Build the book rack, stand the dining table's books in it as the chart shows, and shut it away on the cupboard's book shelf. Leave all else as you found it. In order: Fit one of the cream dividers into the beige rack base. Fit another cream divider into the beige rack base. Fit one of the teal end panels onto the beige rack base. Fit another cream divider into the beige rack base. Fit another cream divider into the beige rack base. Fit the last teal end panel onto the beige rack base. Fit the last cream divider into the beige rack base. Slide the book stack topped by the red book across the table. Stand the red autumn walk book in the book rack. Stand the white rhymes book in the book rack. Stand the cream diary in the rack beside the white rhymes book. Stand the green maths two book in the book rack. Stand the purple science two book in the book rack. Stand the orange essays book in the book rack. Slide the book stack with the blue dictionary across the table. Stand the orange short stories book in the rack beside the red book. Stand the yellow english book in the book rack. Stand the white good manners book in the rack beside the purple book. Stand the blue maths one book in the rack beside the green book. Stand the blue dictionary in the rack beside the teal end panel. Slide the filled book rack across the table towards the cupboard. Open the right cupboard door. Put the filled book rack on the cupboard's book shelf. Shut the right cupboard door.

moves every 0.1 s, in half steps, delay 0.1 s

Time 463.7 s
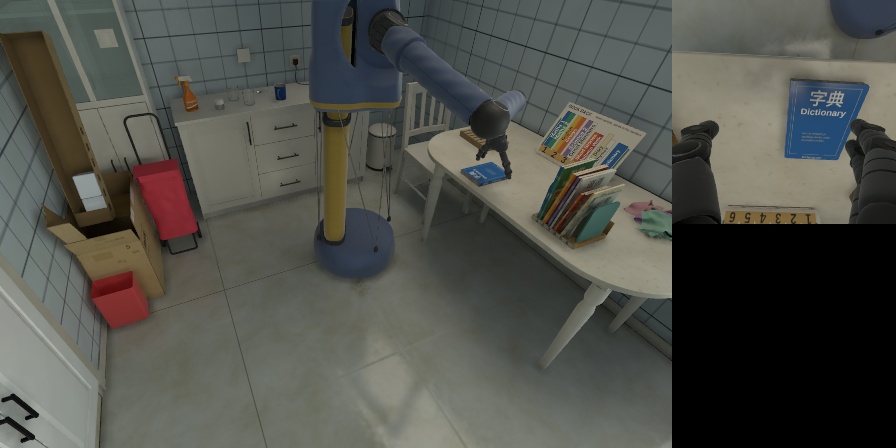C540 R692721632519598510460499592152t500403673i515596675m485596675e626617530

R498498584489500524500e622468594
R499498564492500518500e592456573
R498498545495500513500e565456552
R499498527e538464531
R498498515498500503500e524472518
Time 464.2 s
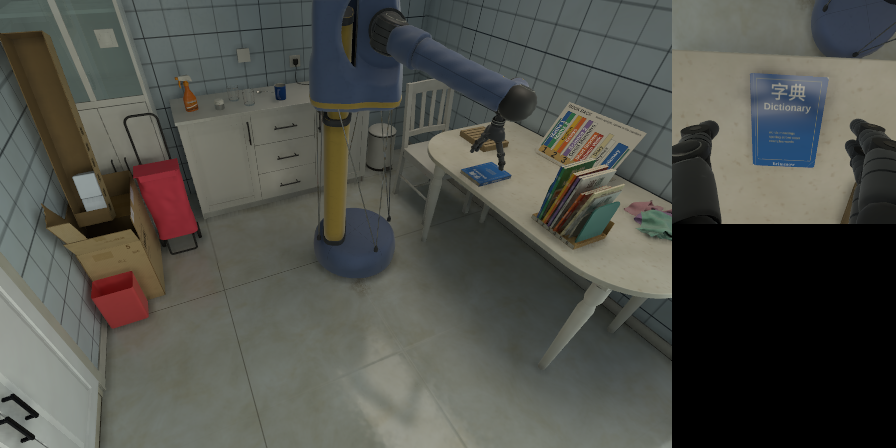C540 R691721650502600502460499592152t500403673i515596675m485595675e653611551

hold
hold
R498498503
hold
R498500503
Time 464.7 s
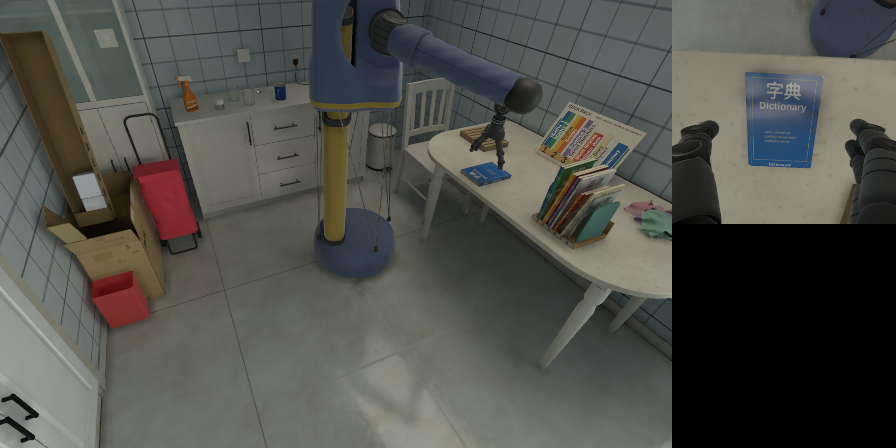C540 R691721652500600501460499592152t500403673i515596675m485595675e657607554

R510530506e512492511
R525566509500498500500e523502529
R531582510e517528530
R525580509e509542526
R513564505
